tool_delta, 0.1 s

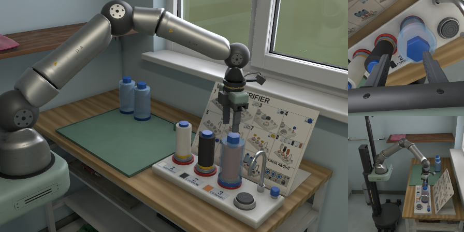R 190 527 1083, 0 100 0, 34 0 -94, 52. Base. Camera 765, 1 42 91, 100 -2 0

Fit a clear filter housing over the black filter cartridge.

R496473489500500463500 B500500500
